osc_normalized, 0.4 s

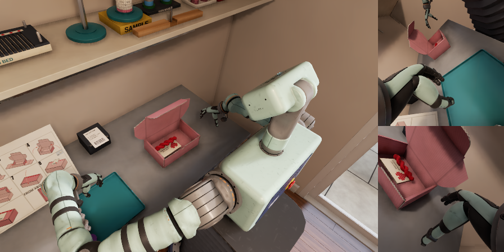R 407 -248 132, 0 0 -100, 98 21 0, 81, tips 13 -11 103, 18 89 104, 3 90 105. L 426 396 131, 0 0 -100, -28 96 0, 42, tips 13 -12 105, 18 -67 106, 3 -67 105. Base. Camera -92 491 1017, 44 -52 -73, -68 -73 10

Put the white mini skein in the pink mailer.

[0.001, 0.002, 0.000, 0.000, 0.000, 0.000, -1.00, 0.000, 0.000, 0.000, 0.000, 0.000, 0.000, 0.000, 0.000, 0.000, -0.082, 0.466, -0.231, -0.006, -0.004, -0.407, -0.06, 0.000, 0.000, 0.000, 0.000, 0.000, 0.000, 0.000, 0.000, 0.000, 0.000, 0.000, 0.000]
